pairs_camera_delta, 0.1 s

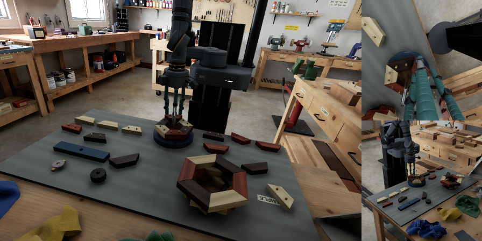R -31 -25 838, -8 88 47, -9 -47 88, 52. Base. Camera 459, 8 -88 -47

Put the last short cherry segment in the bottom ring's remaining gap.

position x=+0 y=+3 z=-3 rotation rx=+0.2 ry=+0.1 rz=+0.9 grip=-9
